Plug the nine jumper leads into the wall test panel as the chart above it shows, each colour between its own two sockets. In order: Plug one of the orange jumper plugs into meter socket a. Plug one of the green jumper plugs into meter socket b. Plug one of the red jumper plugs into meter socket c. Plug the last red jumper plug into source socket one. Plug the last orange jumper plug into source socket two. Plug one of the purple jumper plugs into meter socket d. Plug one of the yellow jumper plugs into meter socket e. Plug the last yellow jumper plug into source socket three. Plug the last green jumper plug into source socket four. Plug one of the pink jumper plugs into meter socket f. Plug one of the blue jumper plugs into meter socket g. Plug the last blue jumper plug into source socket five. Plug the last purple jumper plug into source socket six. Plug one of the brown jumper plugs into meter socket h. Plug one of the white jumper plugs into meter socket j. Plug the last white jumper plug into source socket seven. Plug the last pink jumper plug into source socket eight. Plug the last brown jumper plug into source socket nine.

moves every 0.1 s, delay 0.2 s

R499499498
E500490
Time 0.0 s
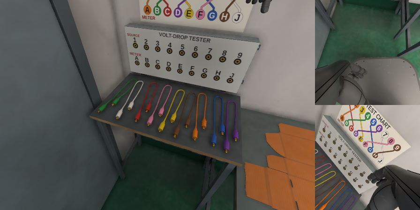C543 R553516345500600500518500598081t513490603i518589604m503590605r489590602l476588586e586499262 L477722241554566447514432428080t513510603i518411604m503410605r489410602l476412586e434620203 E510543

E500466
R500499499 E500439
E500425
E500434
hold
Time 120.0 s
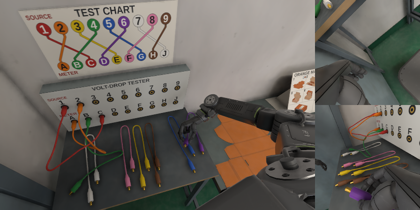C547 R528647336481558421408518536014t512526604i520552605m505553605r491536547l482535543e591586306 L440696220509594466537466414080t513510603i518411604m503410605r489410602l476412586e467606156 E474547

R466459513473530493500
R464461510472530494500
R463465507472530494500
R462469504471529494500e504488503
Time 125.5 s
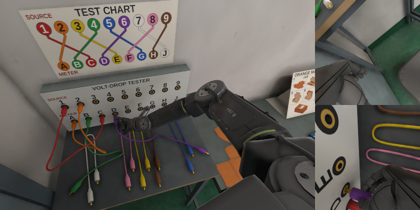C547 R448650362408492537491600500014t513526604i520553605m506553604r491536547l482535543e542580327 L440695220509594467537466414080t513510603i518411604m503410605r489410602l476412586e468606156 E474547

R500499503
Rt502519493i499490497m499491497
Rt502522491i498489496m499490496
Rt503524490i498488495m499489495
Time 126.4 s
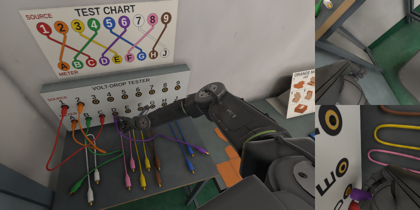C547 R447650363408492537491600500013t512527604i520552605m504553604r491536547l482535543e542582327 L440695220509594467537466414080t513510603i518411604m503410605r489410602l476412586e467606156 E474547

R496498514
R496498514
R495497516
R495496517
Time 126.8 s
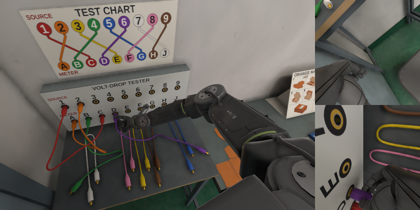C547 R446650365407492537491600500013t510527604i518552604m508553604r491536547l482535543e541584326 L440695220509594467537466414080t513510603i518411604m503410605r489410602l476412586e467606157 E474547

R495496518
hold
R495496512
R496496507
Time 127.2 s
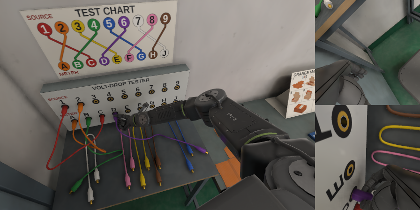C547 R446650368407493536492600499012t508526603i518550604m508552604r491536547l482535543e541587326 L440695221509594467537466414080t513510603i518411604m503410605r489410602l476412586e467606158 E474547

R497497502e494487506
R498497498e494483507
R500497495e495484507
R500497495
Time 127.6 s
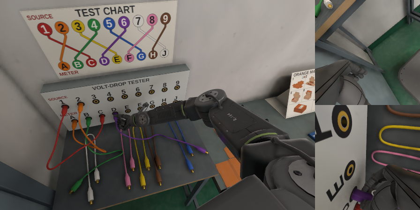C547 R446650367407492537492600499012t508526604i518551604m508552604r491536547l482535543e541584326 L440695221509594467537466414080t513510603i518411604m503410605r489410602l476412586e467606157 E474547

hold
Rm496482491
Rt507536481i499483493m496483491
hold
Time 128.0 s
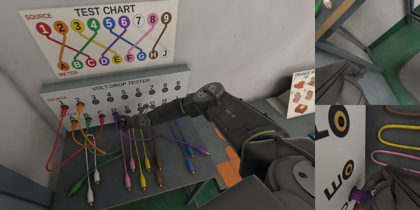C547 R447650365408492538491600500013t510526604i518551604m508552605r491536547l482535543e541581326 L441696220509594466537465414080t513510603i518411604m503410605r489410602l476412586e468606156 E474547

hold
R500498499t504534482m496483492
Rt501523490i496489496m496489495
Rt500506498i498497499m499497499
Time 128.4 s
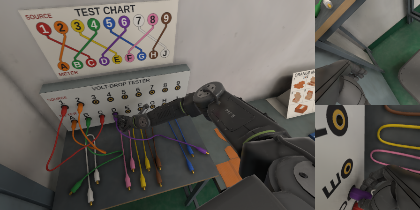C547 R447650365408492537491600500012t513527604i523551605m509552605r491536547l482535543e541581326 L441695220509594466537466414080t513510603i518411604m503410605r489410602l476412586e468606156 E474547

Rt500499500i500501500m501500500
Rt500498500i501501500m501501500
Rt500498500i501501500m501501500
Rt500498500i500501500m501502500
